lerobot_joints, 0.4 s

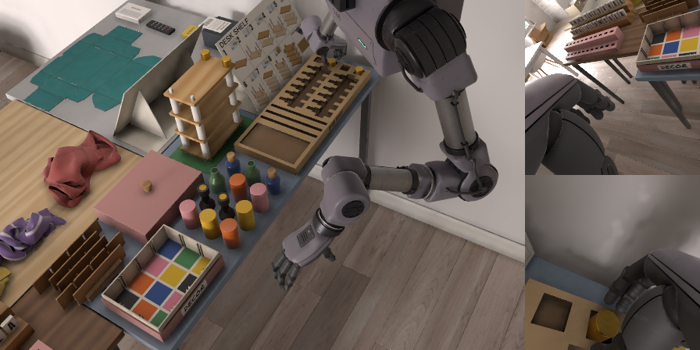R joints -42 34 54 28 -49 148, -172 -640 56, 0 0 -100, -93 -37 0, 44, tips 15 17 124, 23 76 125, 5 76 125, -11 40 66, -27 38 59. L joints -22 12 136 8 -81 0, 333 301 322, -6 7 -100, -99 13 7, 96, tips 15 12 123, 26 -105 124, 5 -106 125, -16 -106 122, -40 -102 103. Torso joints 724. Base. Camera 564 931 1377, -17 -65 -75, -93 35 -9
{"right_j1.pos": -42.3, "right_j2.pos": 33.6, "right_j3.pos": 53.6, "right_j4.pos": 27.6, "right_j5.pos": -49.3, "right_j6.pos": 148.0, "right_grip.pos": 46, "right_thumb_x.pos": 15.3, "right_thumb_y.pos": 17.3, "right_thumb_z.pos": 123.9, "right_index_x.pos": 23.1, "right_index_y.pos": 76.2, "right_index_z.pos": 125.1, "right_middle_x.pos": 5.0, "right_middle_y.pos": 75.9, "right_middle_z.pos": 125.1, "right_ring_x.pos": -11.3, "right_ring_y.pos": 39.8, "right_ring_z.pos": 65.7, "right_little_x.pos": -27.0, "right_little_y.pos": 37.5, "right_little_z.pos": 59.1, "left_j1.pos": -21.8, "left_j2.pos": 12.3, "left_j3.pos": 136.4, "left_j4.pos": 8.3, "left_j5.pos": -80.7, "left_j6.pos": 0.5, "left_grip.pos": 100, "left_thumb_x.pos": 15.0, "left_thumb_y.pos": 12.0, "left_thumb_z.pos": 123.1, "left_index_x.pos": 25.9, "left_index_y.pos": -105.4, "left_index_z.pos": 124.4, "left_middle_x.pos": 5.0, "left_middle_y.pos": -106.2, "left_middle_z.pos": 125.3, "left_ring_x.pos": -16.1, "left_ring_y.pos": -106.3, "left_ring_z.pos": 121.7, "left_little_x.pos": -39.7, "left_little_y.pos": -102.0, "left_little_z.pos": 103.2, "t1.pos": 724.1, "forward.pos": 0.0, "left.pos": 0.0, "turn_left.pos": 0.0}

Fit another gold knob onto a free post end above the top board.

{"right_j1.pos": -40.3, "right_j2.pos": 32.9, "right_j3.pos": 50.7, "right_j4.pos": 27.1, "right_j5.pos": -48.4, "right_j6.pos": 146.8, "right_grip.pos": 46, "right_thumb_x.pos": 15.4, "right_thumb_y.pos": 17.2, "right_thumb_z.pos": 123.9, "right_index_x.pos": 23.4, "right_index_y.pos": 76.2, "right_index_z.pos": 125.1, "right_middle_x.pos": 5.0, "right_middle_y.pos": 76.0, "right_middle_z.pos": 125.1, "right_ring_x.pos": -11.5, "right_ring_y.pos": 39.5, "right_ring_z.pos": 65.3, "right_little_x.pos": -27.3, "right_little_y.pos": 37.2, "right_little_z.pos": 58.4, "left_j1.pos": -21.8, "left_j2.pos": 12.4, "left_j3.pos": 136.4, "left_j4.pos": 8.3, "left_j5.pos": -80.7, "left_j6.pos": 0.5, "left_grip.pos": 100, "left_thumb_x.pos": 15.0, "left_thumb_y.pos": 11.9, "left_thumb_z.pos": 123.1, "left_index_x.pos": 25.9, "left_index_y.pos": -105.4, "left_index_z.pos": 124.4, "left_middle_x.pos": 5.0, "left_middle_y.pos": -106.2, "left_middle_z.pos": 125.3, "left_ring_x.pos": -16.1, "left_ring_y.pos": -106.3, "left_ring_z.pos": 121.7, "left_little_x.pos": -39.7, "left_little_y.pos": -102.0, "left_little_z.pos": 103.2, "t1.pos": 724.1, "forward.pos": -0.1, "left.pos": -0.1, "turn_left.pos": 0.0}
